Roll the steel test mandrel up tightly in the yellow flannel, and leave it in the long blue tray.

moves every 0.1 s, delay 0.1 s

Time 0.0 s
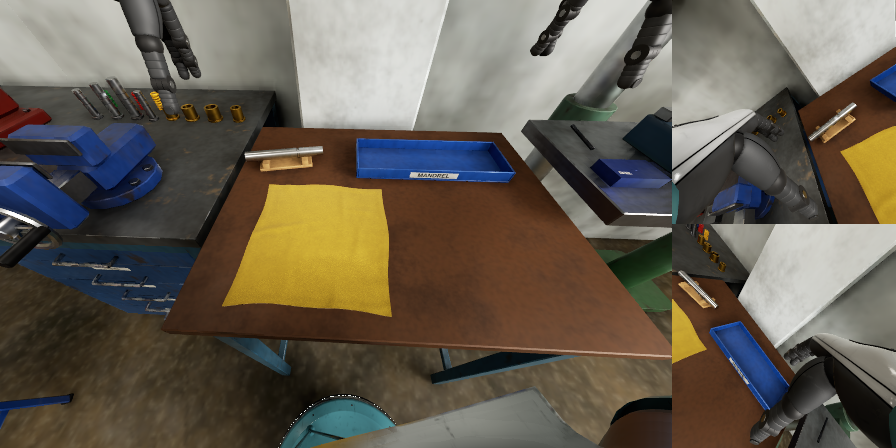C551 R573520330500600500480500598096t515488623i521606624m504606625e618490249 L449527332500600500520500402096t515512623i521394624m504394625e398507270

hold
R500496499 L500496499e502504504
R500488498e504496502 L501488498e505507507
R500480498501500500500e505490503 L501479498501500500500e509505509
R501475498e503483502 L501474499e512501508
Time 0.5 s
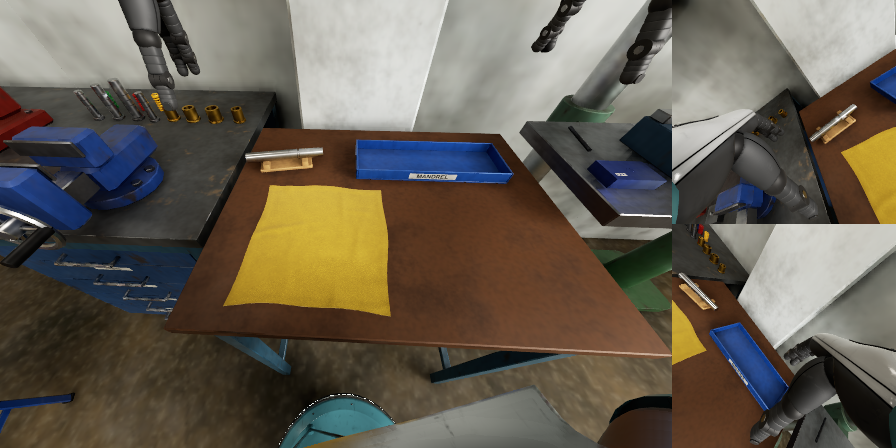C551 R573519331500600501480500598096t515488623i521606624m504606625e619492251 L449526333500600501520500402096t515512623i521394624m504394625e399512274

R501475500e500479501 L499475500e513499507
R500479502e500479502 L499480501e514499506
R499486502499500500500e501480502 L500487502499500500500e512501505
R499494502e501488503 L500495502e510506505
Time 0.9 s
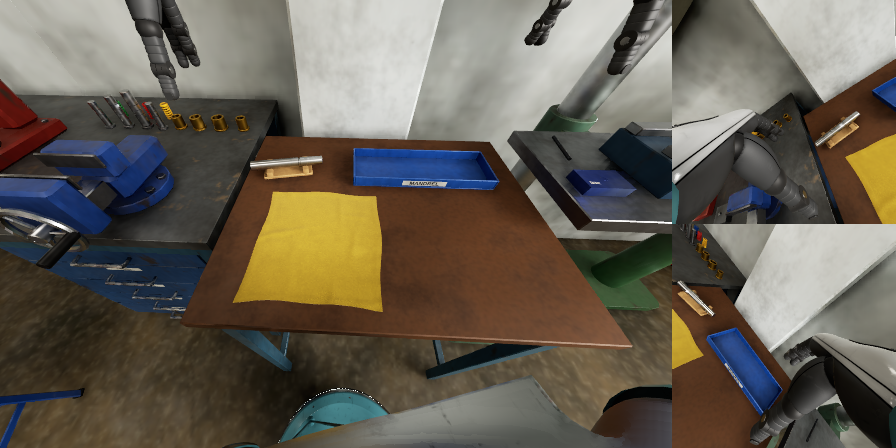C551 R572519336500600500480500598096t515488623i521606624m504606625e618492256 L448526338500600500520500402096t515512623i521394624m504394625e404521281

R500500502 Le506508504
L500503502
L500500501
hold
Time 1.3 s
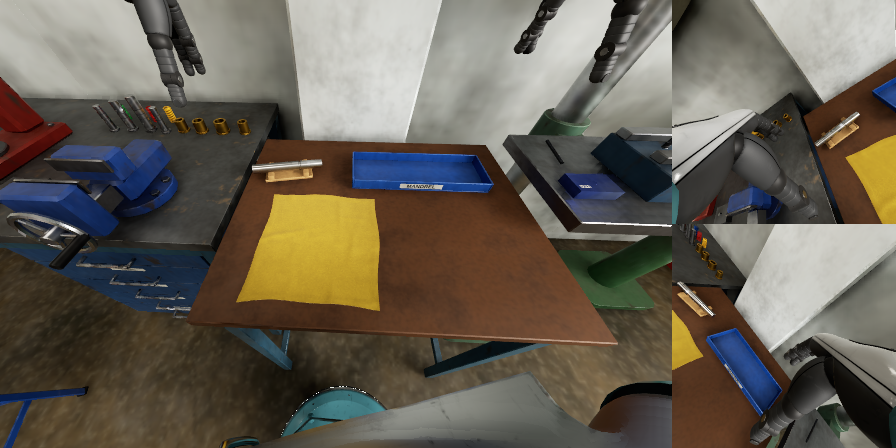C551 R571521337500600500480500598096t515488623i521606624m504606625e618493257 L448528339500600500520500402096t515512623i521394624m504394625e405525283

hold
Rt500505501i500495501m500494500 L503508507t500495501i500505501m500506500e500499500
Rt500511501i500489501m500489500 L507516515501501501500t500489501i500511501m500511500e500499500
Rt500511501i500488501m500488500 L511525523502501501500t500489501i500512501m500512500e500500500
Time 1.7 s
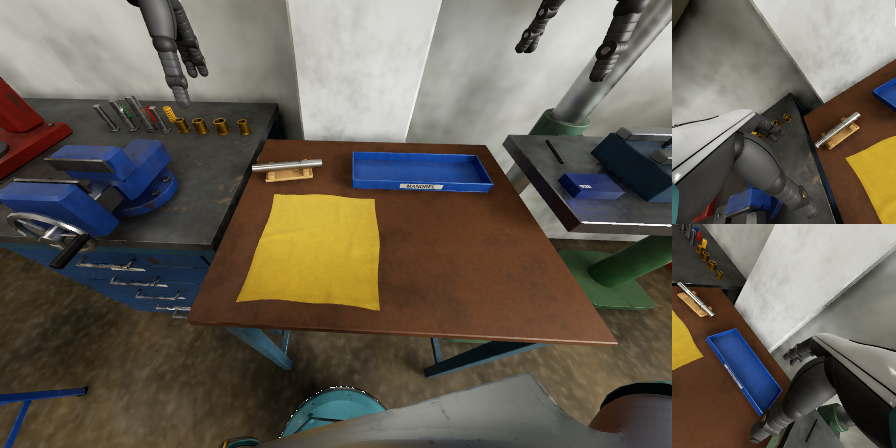C551 R571521337500600500480500598092t515493624i521600626m504601625e618493257 L449531342500600500519500402092t515507624i521400625m504399625e405524283

Rt500512500i500488500m500488500 L513531528502501500500t500488500i500512500m500512500e504505503
Rt500512500i500489500m500488500 L514535532502501500500t500488500i500511500m500512500
Rt500512500i500489500m500488500 L516537534503501500500t500492500i500505500m500507500
Rt500513500i500489500m500488500 L517538535503502500500t500489500i500506500m500504500
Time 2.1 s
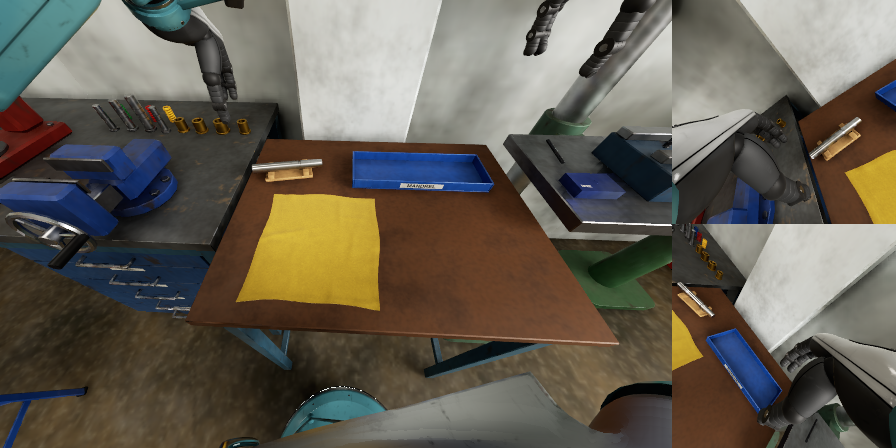C551 R572520337500600500480500598062t515508624i521585626m504586625e618493257 L455545355499600503518503402064t515493624i521414626m504414625e410528285

Rt500511500i500489500m500488500 L516538535503502500500t500498500i500501500m500502500
Rt500510500i500489500m500489500 L516538535503501501500t500496500i500503500m500502500
Rt500508500i500494500m500495500 L516539534504501501500t501483498i500512499m500508499
Rt500502500i500496500m500496500 L516540533t500499500i500501500m500501500
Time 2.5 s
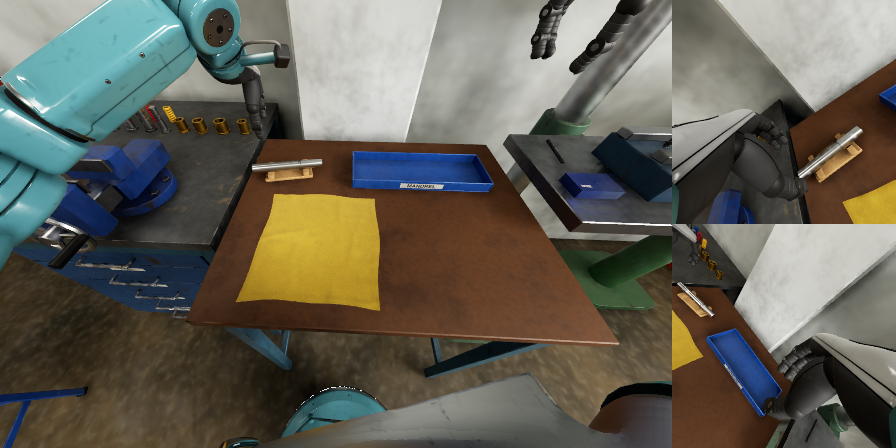C551 R571520337500600500480500598037t515520624i521572626m504573625e618493257 L462560369498600507516507402052t516485624i521419625m504417625e419535289

Rt500499500m500499500 L514541530503502500500t500504500i500499500m500501500
Rt500503499i500496499m500497499 L511541523e519515503
Rt500502500i500499500m500499500 L507539515502501500500
Rt500504500i500498500m500499500 L503531508
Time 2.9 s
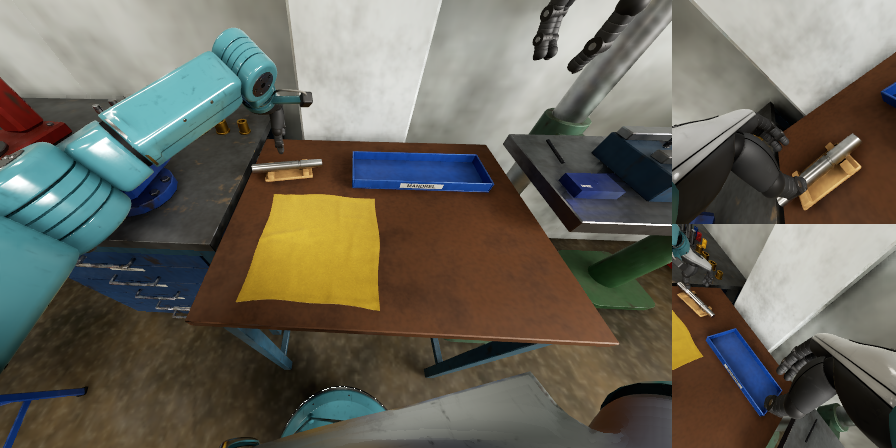C551 R571520337500600500480500598033t515522624i521569625m504571625e618493257 L466575378498600509514509401055t515488624i521418625m504418625e427540291

Rt500500501i500502500m500501500 L501523503
L500512500
Rt500499500
hold
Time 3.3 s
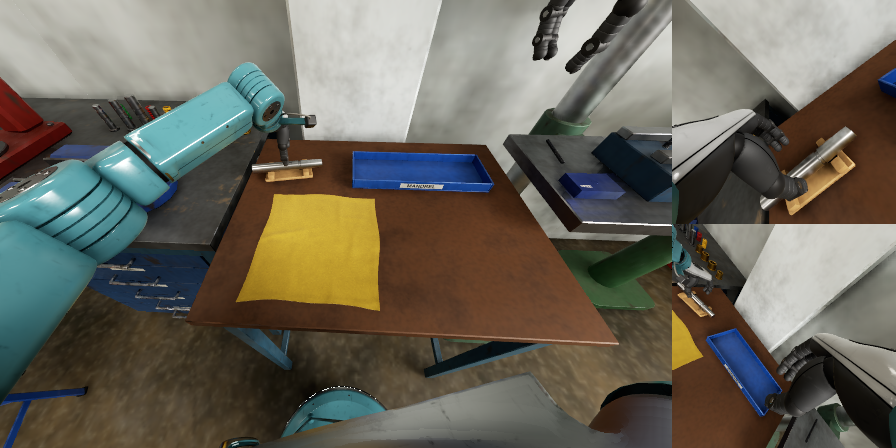C551 R571520337500600500480500598034t515523625i521571625m504571625e618493257 L467583380498600510514510401056t515489624i521418625m504418625e428545291

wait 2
R503502500500501500500
R508505499499503501500
R514509499499505503500
R519513499498507504500
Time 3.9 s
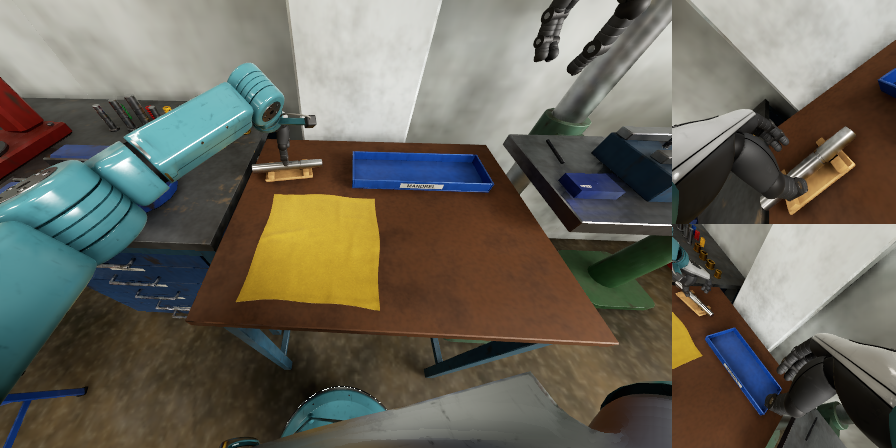C551 R574522337499600499483500599034t515523624i521571625m504571625e620495256 L467583380498600510514510401056t515489624i521418625m504418625e428545291

R522518498498509504500e512516493
R524523497497510505500e513519492
R523528497496511507500e515525493
R521534497495511508500e515530496
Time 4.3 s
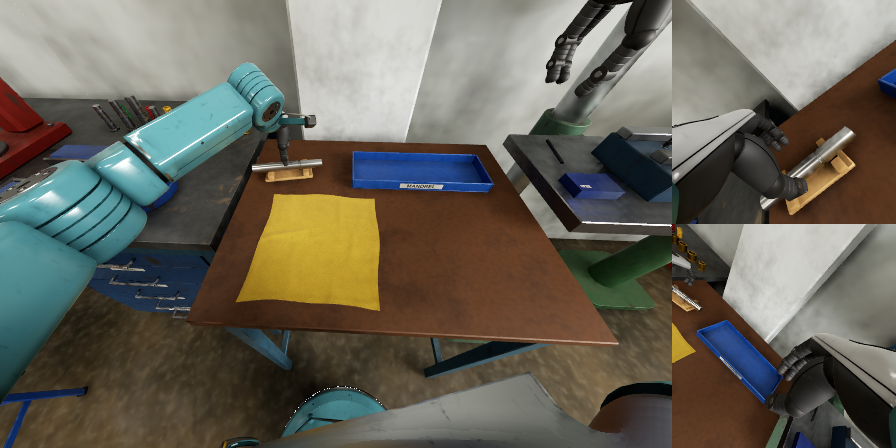C551 R583530336491600497496503600034t515523624i521571625m504571625e626504254 L467583380498600510514510401056t515489624i521418625m504418625e429545291

R516539498494510508500
R508543498494509508500
R499546498493508508500e510540507
R489548499493506508500e507543513
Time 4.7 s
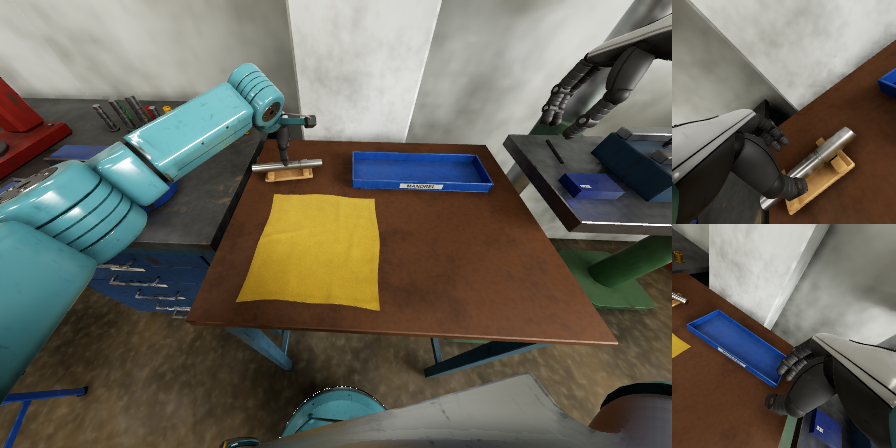C551 R587546335478597491509511599034t515523624i521571625m504571625e631519254 L467583380498600510514510401056t515489624i521418625m504418625e428545291

R478548501493504507500e503543519
R466545501494501506500e498539525
R456541500494498505500e494539530
R448536499495496503500e488534535
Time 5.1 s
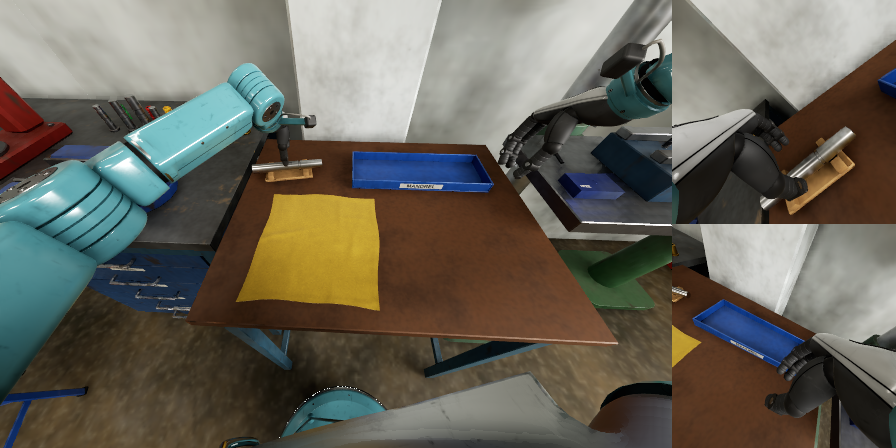C551 R576566335468593483511522597034t515523624i521571625m504571625e631536264 L467583380498600510514510401056t515489624i521418625m504418625e428545291

R442529498497494501500e483527539
R439524495499493499500e479519540
R438519493501492498500e476513540
R440513490503491496500e472506541
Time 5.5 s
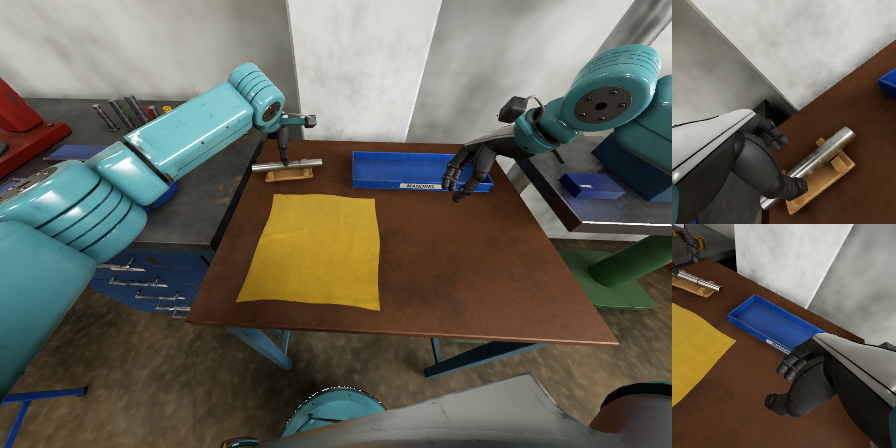C551 R552577333469592477503526597034t515523624i521571625m504571625e622546280 L467583380498600510514510401056t515489624i521418625m504418625e429545291

R444510488504490495500e471499539
R450507486506490494500e471493535
R456505485507491493500e471488532
R463504485508491493500e470485528
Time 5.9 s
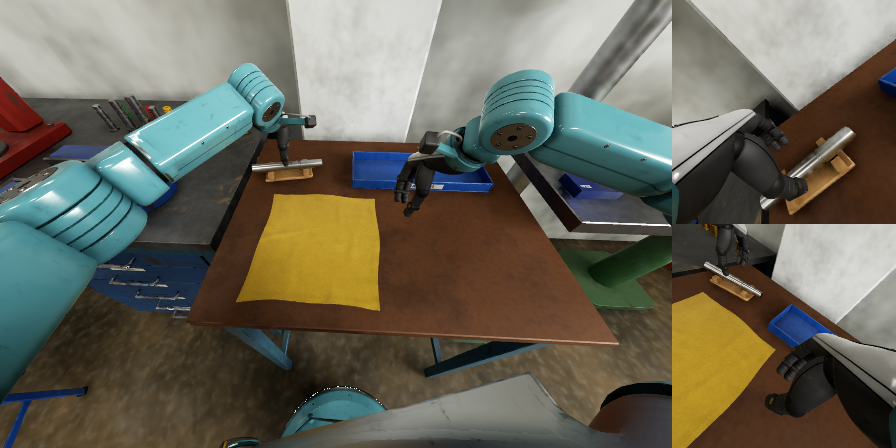C551 R530581328480596479491519598034t515523624i521571625m504571625e610543296 L467583380498600510514510401056t515489624i521418625m504418625e429545291

R469504487508492493500e472482524
R475503488509493493500e474481520
R481502490509494494500e478481515
R486501492508495494500e480482512
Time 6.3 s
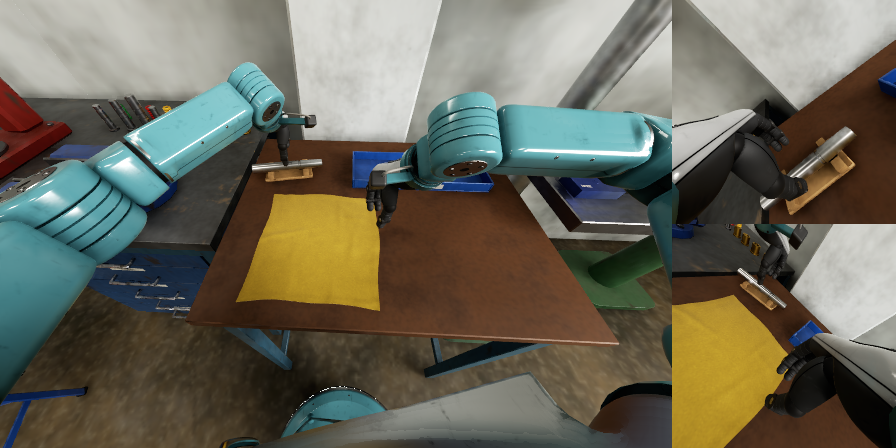C551 R518583323492599490482508598034t515523624i521571625m504571625e599536304 L467583380498600510514510401056t515489624i521418625m504418625e429545291

R490501494506496495500e483485509
R493501495505496496500e487488506
R495501497504497497500e491490504
R497500498e494495503
